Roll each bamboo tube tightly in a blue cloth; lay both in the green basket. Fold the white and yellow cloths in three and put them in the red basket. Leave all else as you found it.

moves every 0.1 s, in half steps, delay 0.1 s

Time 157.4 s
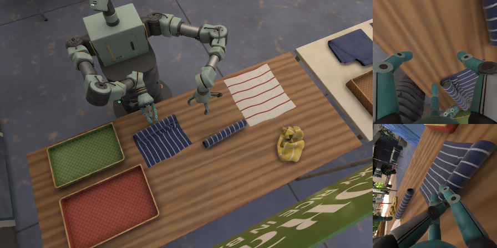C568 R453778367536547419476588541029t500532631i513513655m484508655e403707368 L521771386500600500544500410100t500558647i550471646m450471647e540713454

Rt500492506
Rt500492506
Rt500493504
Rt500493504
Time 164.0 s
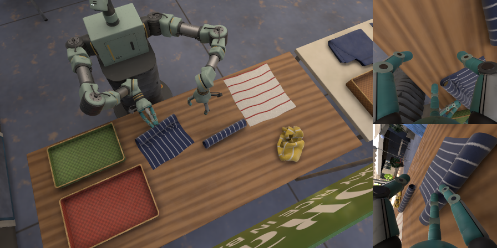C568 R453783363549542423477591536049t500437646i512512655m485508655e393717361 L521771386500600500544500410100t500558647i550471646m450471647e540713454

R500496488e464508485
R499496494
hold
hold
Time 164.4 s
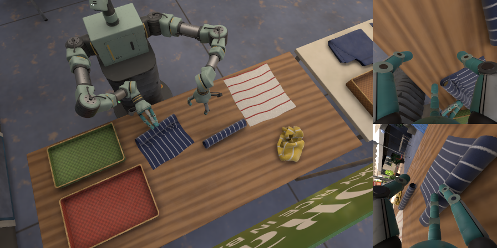C568 R454783360552542426475591534049t500437646i512512655m485508655e387718359 L521771386500600500544500410100t500558647i550471646m450471647e540713454

hold
R498498502
R498500502
R498502502
R498504502
R498506502
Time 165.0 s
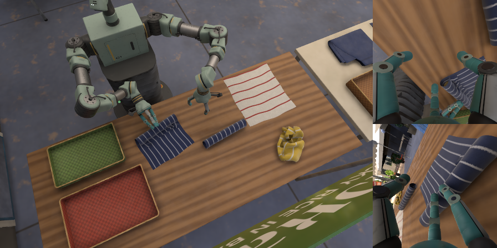C568 R454783360553542426475591534049t500437646i512512655m485508655e387718359 L521771386500600500544500410100t500558647i550471646m450471647e540713454

R498506502
R498506502
R498506502
R498506502
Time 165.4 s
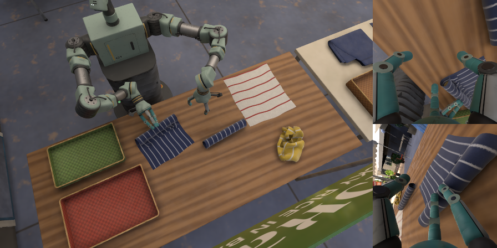C568 R454784360553542426475591534048t500437646i512511655m485508655e387719359 L521771386500600500544500410100t500558647i550471646m450471647e540713454

hold
hold
hold
hold
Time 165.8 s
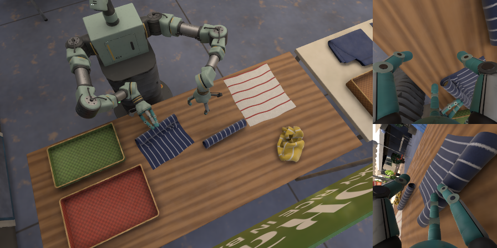C568 R454785360553542426475591534047t500437646i512508655m485507655e387720359 L521771386500600500544500410100t500558647i550471646m450471647e540713454

R501500496
R506500491502498498500
R509500483
R512502482
R512502482
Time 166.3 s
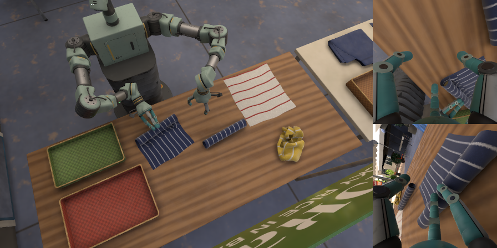C568 R455785359553542427476591534046t500437646i512507655m485507655e387720359 L521771386500600500544500410100t500558647i550471646m450471647e540713454

R512502482
R511502484
R512502482
R509502483
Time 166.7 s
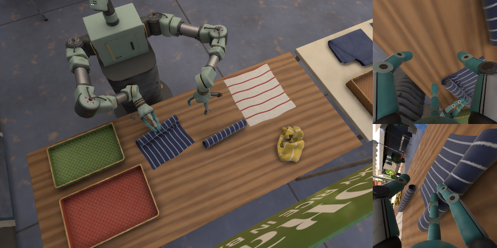C568 R458785356553542427476591534046t500437646i512507654m485507655e387719359 L521771386500600500544500410100t500558647i550471646m450471647e540713454

R509504483
R509502483
R512504482
R512504482
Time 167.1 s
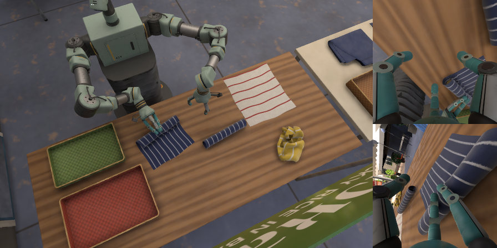C568 R460786353553542427476591534046t500437646i511508654m485507655e387718359 L521771386500600500544500410100t500558647i550471646m450471647e540713454

R512504482
R511504484
R509504483
R509504483
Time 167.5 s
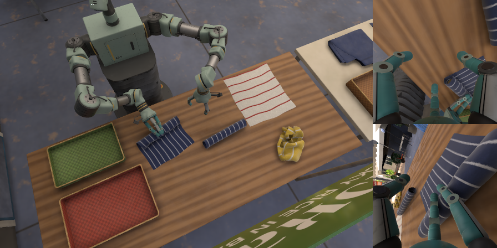C568 R462786350553542427476591534046t500437646i511507654m485507655e387717359 L521771386500600500544500410100t500558647i550471646m450471647e540713454

R509504483
R512504482
R512504482
R512504482
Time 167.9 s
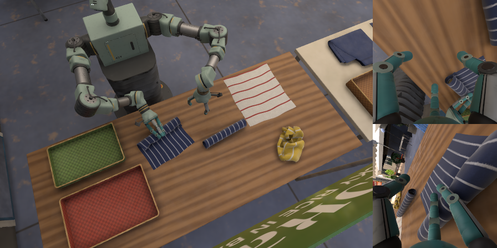C568 R464786347553542427476591534046t500437646i511507654m485507655e388717359 L521771386500600500544500410100t500558647i550471646m450471647e540713454

R509504483
R509504483
R509506483
R510504481
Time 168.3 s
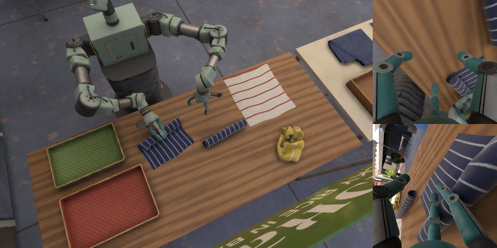C568 R466787344553542427475591535046t500437646i511507654m485507655e388717360 L521771386500600500544500410100t500558647i550471646m450471647e540713454

R510506481
R509504483
R509504483
R509504483
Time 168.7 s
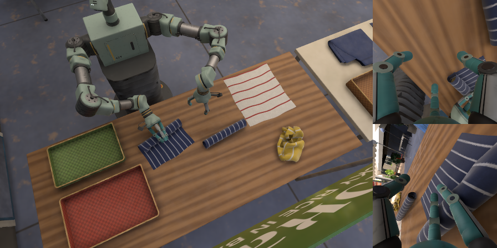C568 R468787341553542427475591535046t500437646i511507655m485507655e389717360 L521771386500600500544500410100t500558647i550471646m450471647e540713454

R509504483
R509504483
R509504483
R512504482
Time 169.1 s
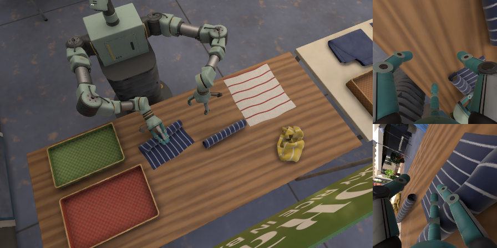C568 R470788339553543427475591535046t500437646i511508655m485507655e389717360 L521771386500600500544500410100t500558647i550471646m450471647e540713454

R512504482
R512506482
R509504483
R509504483
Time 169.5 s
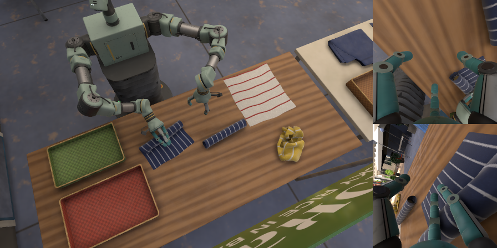C568 R472788336553543427475590535047t500437646i512509655m485507655e390717360 L521771386500600500544500410100t500558647i550471646m450471647e540713454

R509504483
R509504483
R509504483
R509504483
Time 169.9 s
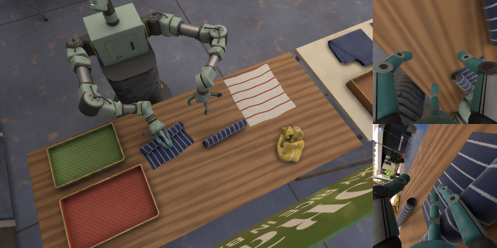C568 R474789333553543427475590535047t500437646i511509655m485508655e391718361 L521771386500600500544500410100t500558647i550471646m450471647e540713454

R510504481
R510504481
R510504481
R511504484
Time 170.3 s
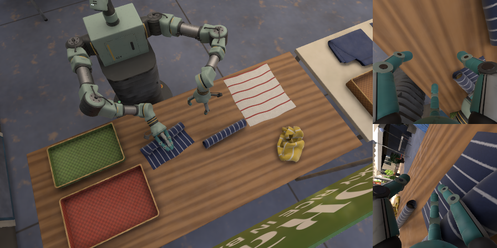C568 R476789330553543427475590535047t500437646i511510655m485508655e392719361 L521771386500600500544500410100t500558647i550471646m450471647e540713454

R511504484
R511504484
R509504483
R506502489
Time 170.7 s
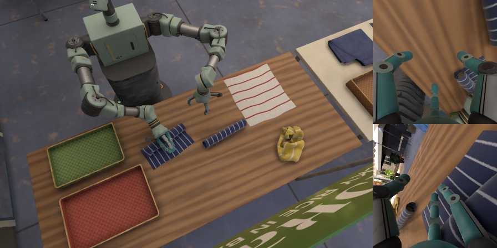C568 R479790327553543427475590535048t500437646i512511655m485508655e393719361 L521771386500600500544500410100t500558647i550471646m450471647e540713454

hold
hold
hold
hold
R498490500
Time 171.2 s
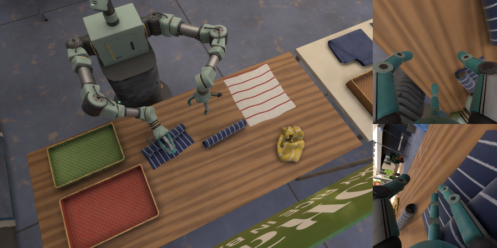C568 R479791326553543427475590535048t500437646i512511655m485508655e394720362 L521771386500600500544500410100t500558647i550471646m450471647e540713454

R498482498e494504497
R498470498e485504493
R498462500e479498492
R492458509e474502489
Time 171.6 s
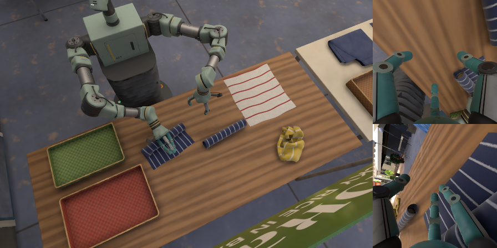C568 R480788325553543427475590535049t500437646i512512655m485508655e393720361 L521771386500600500544500410100t500558647i550471646m450471647e540713454

R489456516e470504488
R487466516
hold
hold
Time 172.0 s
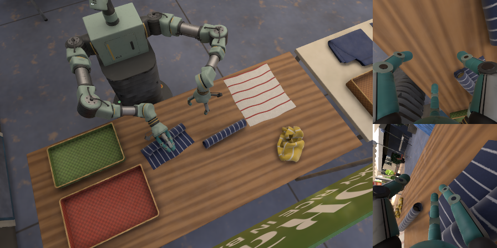C568 R479783327553543427476591535049t500437646i512512655m485508655e389719359 L521771386500600500544500410100t500558647i550471646m450471647e540712454

hold
hold
R493492507
R489488514
R484482521
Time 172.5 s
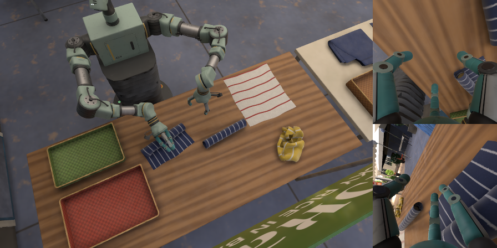C568 R478782328553542427475591535049t500437646i512512655m485508655e388719359 L521771386500600500544500410100t500558647i550471646m450471647e540713454

R479482526
R476482532
R473486536
R470490541
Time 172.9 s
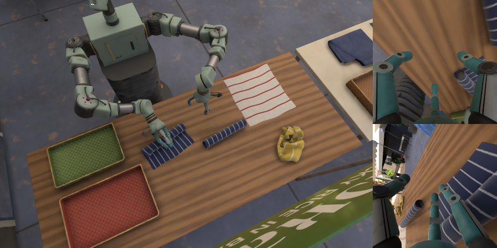C568 R475780332554542427476591535049t500437646i512512655m485508655e386718359 L521771386500600500544500410100t500558647i550471646m450471647e540713454

R467494543
R467498545
R467500545
R469502543
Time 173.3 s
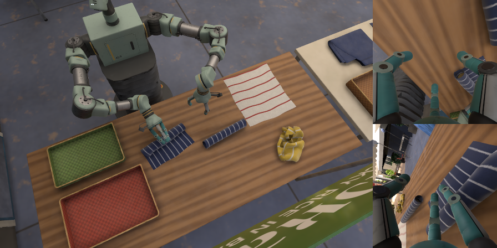C568 R471779338554542427476591535049t500437646i512512655m485508655e384718358 L521771386500600500544500410100t500558647i550471646m450471647e540713454

R472502539500502502500
R478508532
R483514525
R486518518e506518501
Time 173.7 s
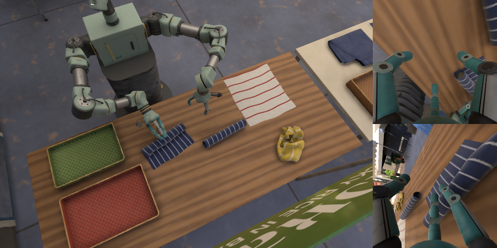C568 R467780344553543427475590535049t500437646i512512655m485508655e382719358 L521771386500600500544500410100t500558647i550471646m450471647e540713454

R491520513e508514501
hold
R497506506
hold
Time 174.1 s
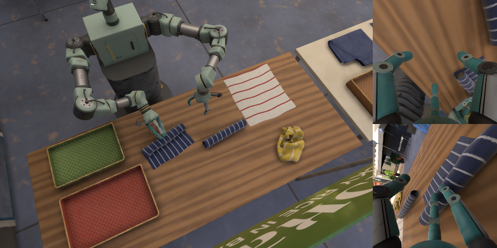C568 R466783346553543426475590535049t500437646i512512655m485508655e383721358 L521771386500600500544500410100t500558647i550471646m450471647e540713454

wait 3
R496500501
R496502501
R496504501
R498504502
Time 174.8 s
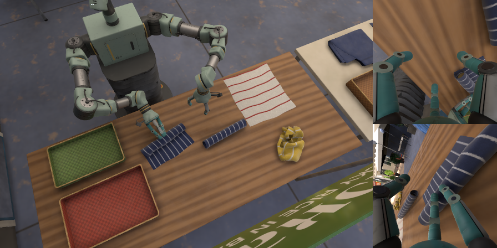C568 R465784346553543426475590535049t500437646i512512655m485508655e383722358 L521771386500600500544500410100t500558647i550471646m450471647e540713454

R498504500
R498506502
R498506502
R498506502
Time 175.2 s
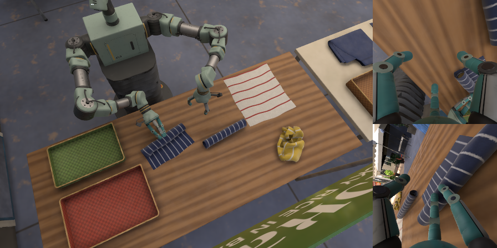C568 R465784346552543426475590535048t500437646i512510655m485508655e384722358 L521771386500600500544500410100t500558647i550471646m450471647e540713454

hold
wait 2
R498502500
R503502494
R506502489500500498500
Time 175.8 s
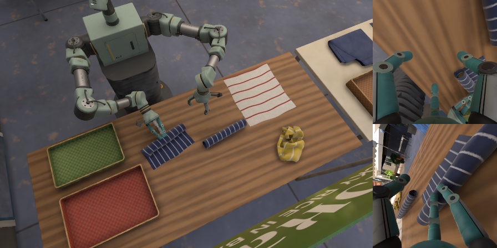C568 R465785346553542426475591534046t500437646i512508655m485507655e384723358 L521771386500600500544500410100t500558647i550471646m450471647e540713454

R509502483
R512502482
R512502480
R512504482
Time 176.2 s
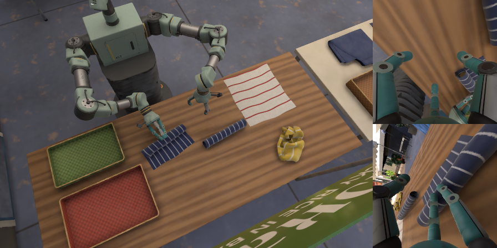C568 R467785344553542426476591534046t500437646i511507654m485506655e384723358 L521771386500600500544500410100t500558647i550471646m450471647e540713454

R512502482
R512502482
R512502482
R512504480
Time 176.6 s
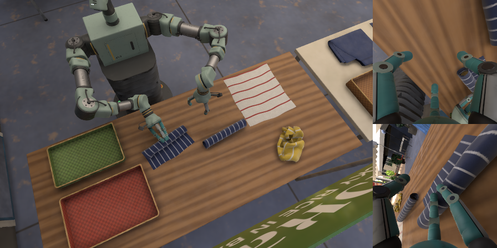C568 R469785341553542426476591534046t500437646i511507654m485506655e385723358 L521771386500600500544500410100t500558647i550471646m450471647e540713454

R512506480
R512506482
R512506482
R511506484
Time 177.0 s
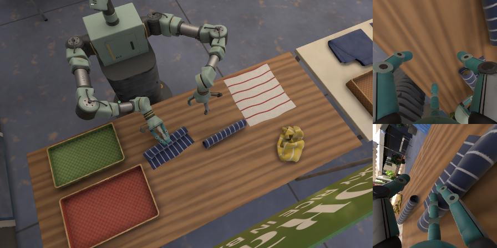C568 R472785337553542426476591534045t500437646i511507654m485506655e386723358 L521771386500600500544500410100t500558647i550471646m450471647e540713454

R512504482
R512506482
R512506482
R512508482
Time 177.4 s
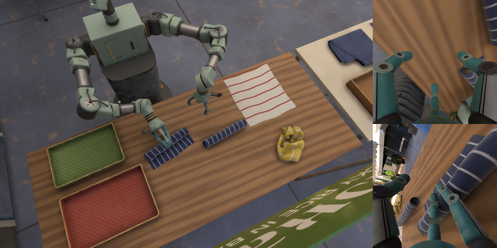C568 R474786335553542426476591534045t500437646i511506654m485506655e387723359 L521771386500600500544500410100t500558647i550471646m450471647e540713454

R512508482
R510506481
R509506483
R509506483
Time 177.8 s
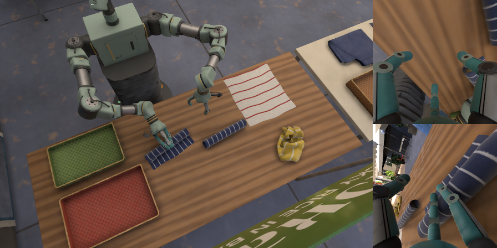C568 R476786331553542426476591534045t500437646i511506654m485506655e388723359 L521771386500600500544500410100t500558647i550471646m450471647e540713454

R512506482
R512506482
R512506482
R512506482
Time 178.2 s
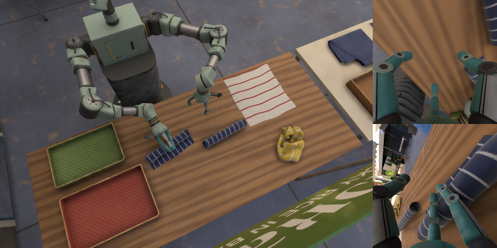C568 R478786328553542426476591534045t500437646i511506654m485506655e389723360 L521771386500600500544500410100t500558647i550471646m450471647e540713454

R512506482
R511506484
R511506484
R512506482
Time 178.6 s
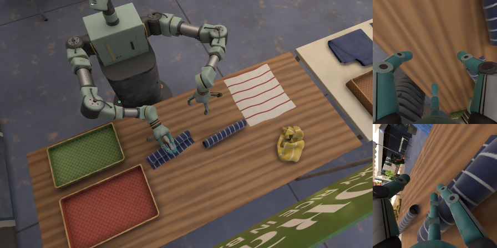C568 R480787325553542426476591534046t500437646i511507654m485506655e391724360 L521771386500600500544500410100t500558647i550471646m450471647e540713454

R512506482
R512504482
R512504482
R512506482
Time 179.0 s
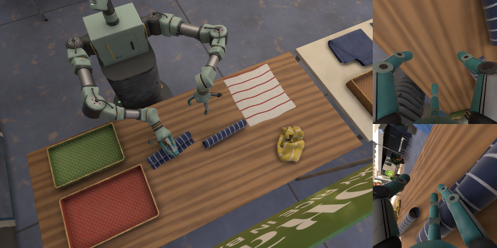C568 R483788322553542426476591534046t500437646i511508655m485507655e392724361 L521771386500600500544500410100t500558647i550471646m450471647e540713454

R512506482
R511504484
R511504484
R512506482
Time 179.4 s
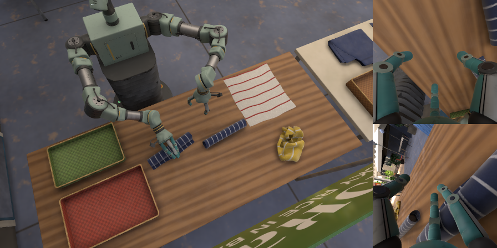C568 R485788319553542426476591534046t500437646i511508655m485507655e394725361 L521771386500600500544500410100t500558647i550471646m450471647e540713454

R512506482
R512506482
R511504484
R511504484
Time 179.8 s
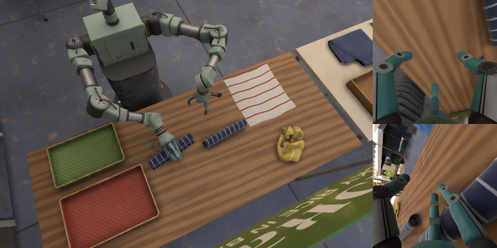C568 R487789315553542426475591535047t500437646i512509655m485507655e396726362 L521771386500600500544500410100t500558647i550471646m450471647e540713454

R512504482
R512506482
R512506482
R512504482
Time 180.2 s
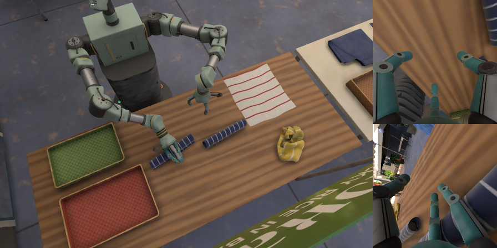C568 R490789312553543426475591535047t500437646i512510655m485508655e398727363 L521771386500600500544500410100t500558647i550471646m450471647e540713454

R511504484
R509504483
R506502489
R503502494
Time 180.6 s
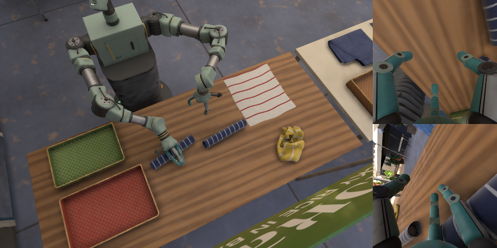C568 R492790309553543426475590535048t500437646i512511655m485508655e401729365 L521771386500600500544500410100t500558647i550471646m450471647e540713454

hold
hold
hold
R498490500
R498480500e498504498
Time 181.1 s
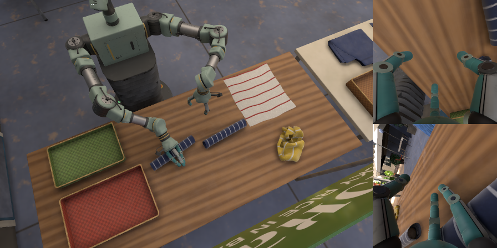C568 R492790308553543426475590535048t500437646i512511655m485508655e401729365 L521771386500600500544500410100t500558647i550471646m450471647e540713454

R500468498500500500500e493500497
R498456500502502502500
R495446503508504510500
R493440507513508517500
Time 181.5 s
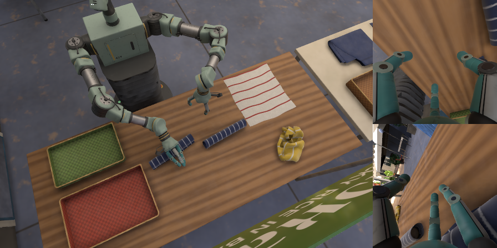C568 R493787308552543426475590535049t500437646i512512655m485508655e400729364 L521771386500600500544500410100t500558647i550471646m450471647e540713454

R492450509513508517500
hold
hold
hold
